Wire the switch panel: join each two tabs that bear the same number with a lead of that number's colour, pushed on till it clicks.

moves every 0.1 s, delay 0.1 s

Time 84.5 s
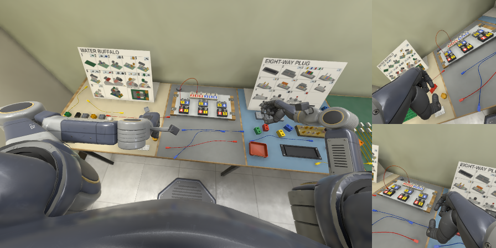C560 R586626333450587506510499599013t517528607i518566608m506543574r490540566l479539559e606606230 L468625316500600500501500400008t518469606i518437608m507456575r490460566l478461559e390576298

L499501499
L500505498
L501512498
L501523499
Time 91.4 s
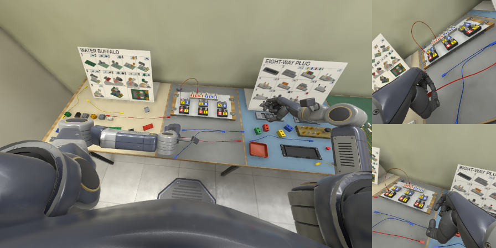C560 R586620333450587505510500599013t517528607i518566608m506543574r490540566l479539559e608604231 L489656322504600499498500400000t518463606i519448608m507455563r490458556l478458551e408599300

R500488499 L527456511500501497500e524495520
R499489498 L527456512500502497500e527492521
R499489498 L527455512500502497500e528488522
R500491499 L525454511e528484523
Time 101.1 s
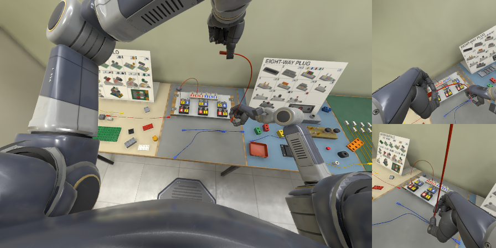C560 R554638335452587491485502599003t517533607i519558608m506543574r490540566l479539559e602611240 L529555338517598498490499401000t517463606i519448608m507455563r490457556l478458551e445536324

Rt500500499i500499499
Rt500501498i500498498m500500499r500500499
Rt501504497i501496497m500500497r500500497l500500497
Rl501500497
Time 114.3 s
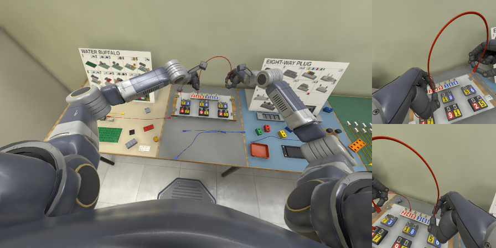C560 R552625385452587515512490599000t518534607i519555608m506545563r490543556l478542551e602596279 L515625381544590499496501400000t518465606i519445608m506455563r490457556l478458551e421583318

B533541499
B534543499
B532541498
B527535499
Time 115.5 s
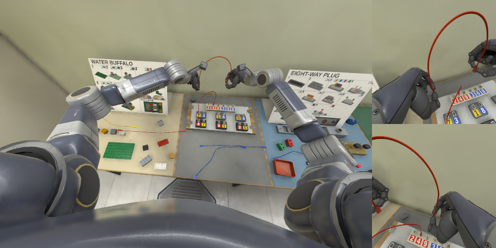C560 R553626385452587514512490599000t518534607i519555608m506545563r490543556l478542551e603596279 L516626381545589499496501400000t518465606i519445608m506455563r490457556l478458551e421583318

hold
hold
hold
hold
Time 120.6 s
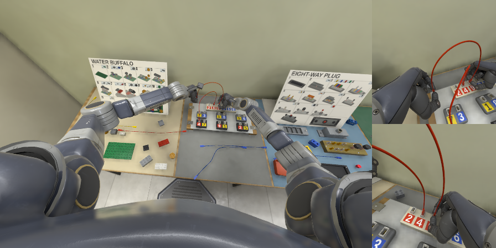C560 R552671385454588512511492599000t518534606i519555607m506545563r490543556l478542551e590609279 L515651381545589499496501400000t518465607i519445608m506455563r490457556l478458551e425595313

R500513495t502517491i503485491
hold
hold
hold
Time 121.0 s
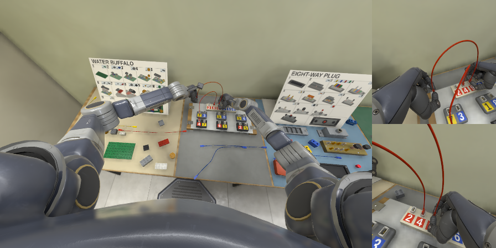C560 R553671386454588512511492599000t518535605i519556607m506545563r490543556l478542551e590609280 L516651381545589499496501400000t518465607i519445608m506455563r490457556l478458551e426595314

hold
R500514495
R500515495
R499515494
hold
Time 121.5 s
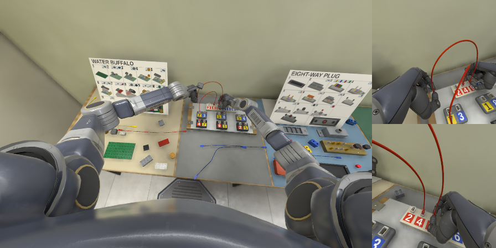C560 R553671386454588513511492599000t519535605i519556607m506545563r490543556l478542551e590609280 L516651382545589499496501400000t518465607i519445608m506455563r490457556l478458551e426595314

Lt499492496i502509494
hold
R499514495t500515493
R500508497t500513495i503486493
R500503498t500509496i502490495
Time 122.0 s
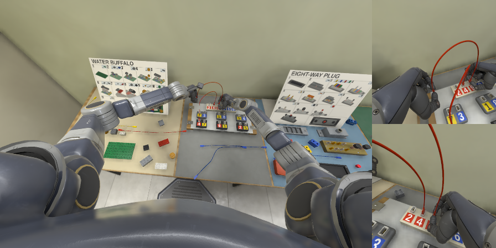C560 R553671386454588513511492599000t519535605i519556607m506545563r490543556l478542551e590609280 L516651382545589499496501400000t517465607i519445608m506455563r490457556l478458551e426595314

R500502497t500503499i501496499
R500501496t500500499i500500499
R500499495t500498501i500502500
R500495496501500501500t500496500i499503499
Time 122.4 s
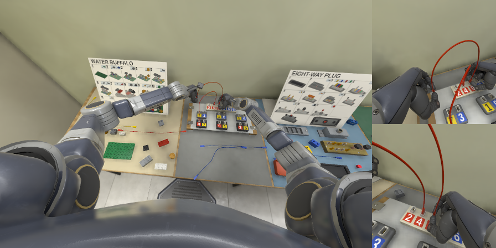C560 R552671384454588511511493599000t519535605i519556608m506545563r490543556l478542551e590609278 L515651381545589499496501400000t517465607i519445608m506455563r490457556l478458551e425594313

R501489497t500495501i499504500e505496498
R503483498501500501500t499491500i498511499m500499504r500499502l500499502 L500499498
R504477499502501501500t498489501i498515499m500499506r500498506l500499503 L500498498
R503474499t499498500i500505500m500500507r500499505l501497504 L500498499
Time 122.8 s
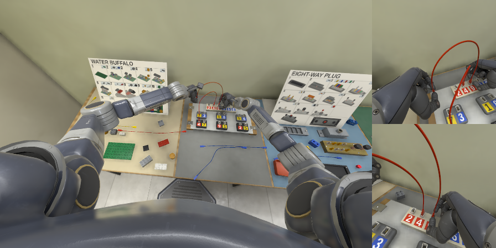C560 R553667384454588512511492599009t519529606i518562607m506544563r490543556l478541551e592608277 L515651381545589499496501400000t517465607i519445608m506455563r490457556l478458551e425595313

R503470499501500501500t498494500i499507500m500500506r500499503l501499505 L499495499
R503467499t497490505i498510505m500500505r500498503 L499491499
R504464498501500500500t498488505m500500504r500498504l500500503e513489499 L499487499
R504461497r500499503e514487500 L500485499
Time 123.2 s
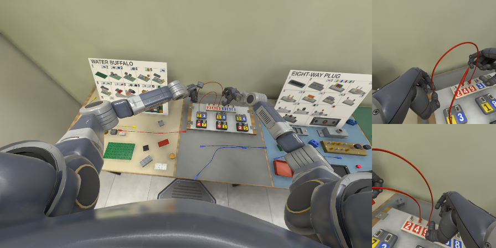C560 R555655384453587514512491599024t516520607i516574608m506544572r490541562l479539557e596606275 L515649381545589499496501400000t517465607i519445608m506455563r490457556l478458551e424594313

R505461497r500500502l500500502e512487501 L502484498
R507463496t501504496i501496496r500501502e511487501 L504484495
R511470494t501505496e511489498 L510486489
R515477491i501496496 L518488484
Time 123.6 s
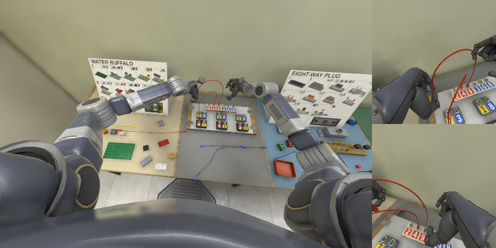C560 R557638383453587515512490599034t516513610i515580611m506544574r490540565l478539559e602601274 L516642380545589499496501400000t517465607i519445608m506455563r490457556l478458551e424591314

R521486488t499500500i500501500 L528490476e516499506
R525493485t500504499i501496499m500500499r500500499l501500499 L535492470t501491495i501509495e522499507
R528498484t500502499i500498500m500499500l501500500 L540493467e527502506
R529500484t501505498i501495498m500500499r500500498l500500499 L541494466e531503505
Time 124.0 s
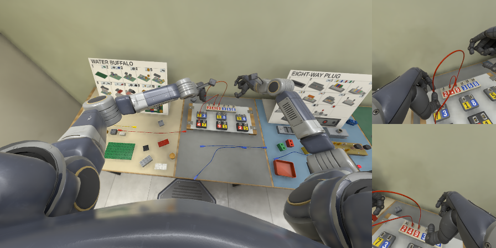C560 R568631377453587515512490599027t516518607i516575608m506544574r490540566l479539559e607599266 L530638369545589499496501400000t517465607i518445609m506455563r490457556l478458551e432592317

R528500484t500499500i500501500m500500501r500500501l500500501 L539496466e532502504
R525499485t500502500i500496500r500500501 L534500469501500501500e531502503
R522499487t500503500i500497501 L527508476501501501500e526504500
R519499489 L519516483e519507497
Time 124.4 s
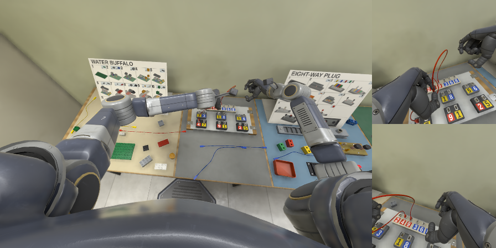C560 R580631371453587515512490599023t516520606i517573607m506544574r490540566l479539560e609600260 L546637355544590499496502400000t517465607i518445609m506455563r490457556l478458551e445593318

R514499491t500499500i500499500 L510526490501502501500e512510494
R511499492t501503500i501496499m500500498r500500498l500500498 L503533495502502501500e507512493
R510499493t500499500i500499500m499500500r500500499l500500499 L500536498502502501500e505512492
R509500494t500503499i500497499m500500499r500500499l500500499 L499536499502502501500e505512492
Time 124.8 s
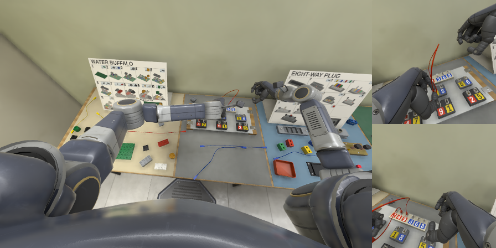C560 R586631367453587515512490599019t517523606i517569607m506544574r490540565l479539559e610600256 L550649352542591500493503400000t517465607i518445609m506455563r490457556l478458551e449597315

R508499494t500501500i499502500m500500501r500500501l500500501 L499533499502502501500
R507499495t500501500 L499528499501502501500
R505499496t500499501 L499519500501501501500
L498512500
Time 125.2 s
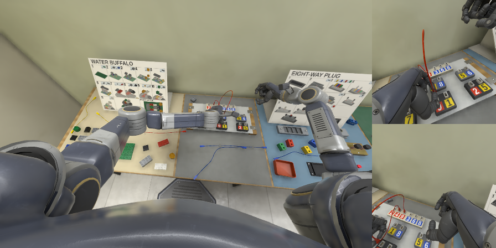C560 R590631366453587515512490599017t517525606i517569607m506544574r490540566l478539559e610600255 L550662352541591500490505401000t517465607i518445609m506455563r490457556l478458551e450601312

R500499498 L498506499
hold
hold
hold
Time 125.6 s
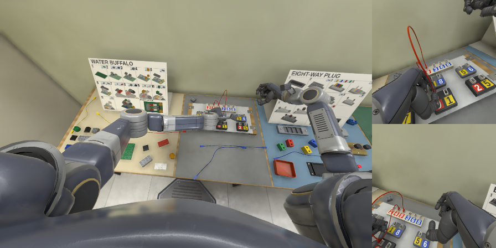C560 R591631365453587514512490599019t517524607i517570607m506544574r490540566l478539560e610600254 L550666352540591501490505401000t517465607i518445609m506455563r490457556l478458551e451602311

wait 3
R498499500
hold
R499499499
hold
hold
L499502499500497498500
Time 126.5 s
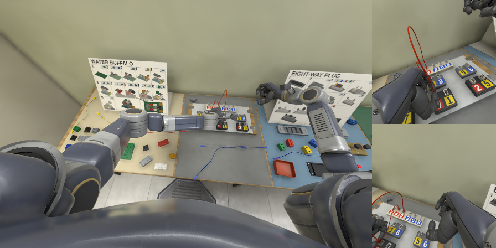C560 R591631365453587514512490599019t517524607i517570607m506544574r490540566l478539560e610600254 L550666352540591501490505401000t517465607i518445609m506455563r490457556l478458551e451602311

L499504499499495496500
L499504499499496497500
L499503500
L499502500
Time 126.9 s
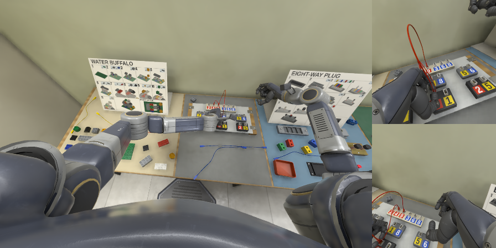C560 R591631365453587514512490599019t517524607i517570607m506544574r490540566l478539560e610600254 L550667352544590502495504400000t517465607i519445609m506455563r490457556l478458551e451604310

L499502499
hold
hold
hold
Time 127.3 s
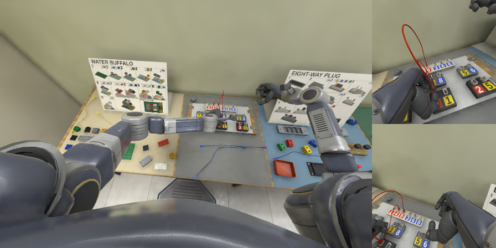C560 R591631365453587514512490599019t517524607i517570607m506544574r490540566l478539560e610601255 L550668352544590502496504400000t517465606i519445609m506455563r490457556l478458551e451605309

L499500499
L499502499t502487493i503513492
L499505499t502483490i504516489e503498501
L499508498
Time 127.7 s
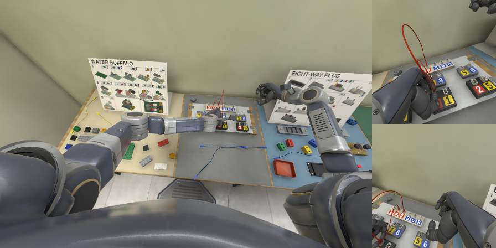C560 R591631365453587514512490599019t517524607i517570607m506544574r490540566l478539560e610601255 L550668352544590502496505400000t518465606i519445609m506455563r490457556l478458551e451605309

L498510497
L498512497
L499514496
L499514495
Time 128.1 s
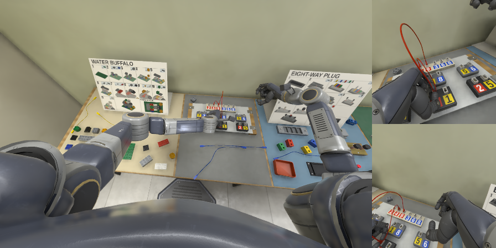C560 R591632366453587515512490599019t517524607i517570607m506544574r490540566l478539560e610601255 L550670353544590503496505400000t519465606i519445608m506455563r490457556l478458551e452605309

hold
hold
hold
L499514496
L499516495
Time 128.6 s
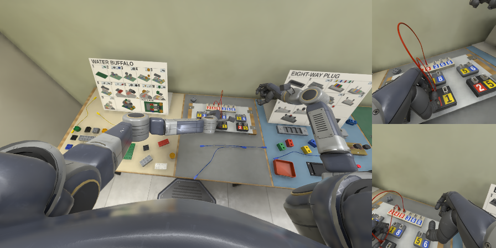C560 R591632366453587515512490599019t517524607i517570607m506544574r490540566l478539560e610601255 L551671353544590503495505400000t519465605i519444607m506455563r490457556l478458551e452605309

hold
hold
L499508497
L499503498t500484493
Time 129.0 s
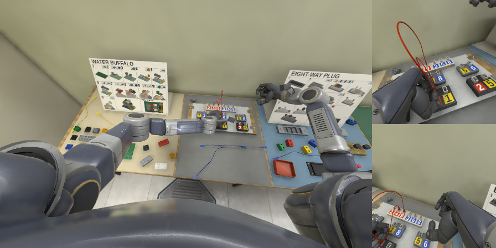C560 R591632366453587515512490599019t517524607i517570607m506544574r490540566l478539560e611601256 L551671353544590503495506400000t519465605i519444607m506455563r490457556l478458551e453606309

L499502497t500488495i503512494m500500502r500501502l501501501
L499502496t499496499i501503498m500501507r500501504l501501504
L499500496t499502501i500496500m500500507r500503507l500501505
L498497496500501499500t498503501i499495500m500500505r500502508l500501504
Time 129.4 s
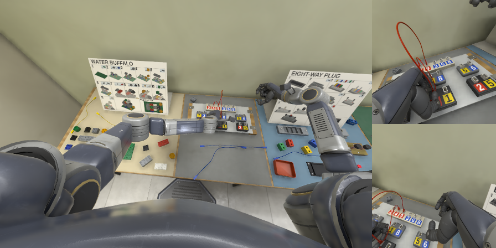C560 R591632365453587514512490599019t517524607i517570607m506544574r490540566l478539560e610600255 L550671352544590502496505400000t519464605i518443608m506456567r490458559l479459554e452605308

L498491497500501498500t498504501i499495500m500500502r500501505
L497486498500501498500t499502501m500500502r500500502l500500502e492495505
L496481499500501497500m500500502r500500502l500500502
L495478500499501497500i500501500m500500502r500500501
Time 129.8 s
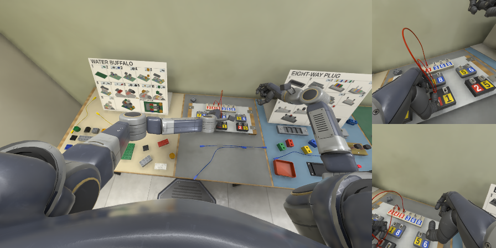C560 R591631365453587514512490599019t517524607i517570607m506544574r490540566l478539560e610600254 L550666351546589501494505400005t517467606i518438608m506456571r490460565l478460557e449605309

L496476500499502497500m500500502
L496475499t500505501i499496500m500500502
L496472498500501498500t499513500i498488500m500500502l501501501e491490507
L495468498t498515500i498485499e491487509
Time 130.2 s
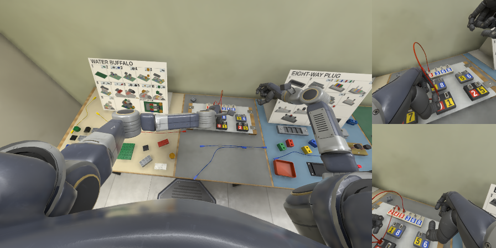C560 R591631365453587514512490599019t517524607i517570607m506544574r490540566l478539560e610600254 L548656351549587500493504400008t517470607i518436608m506456573r490460566l478460559e444603311

L496463496e492486509
L496456495t499506500i499494500e495484510
L494459495e496483511
L497463495t501501500e497484510
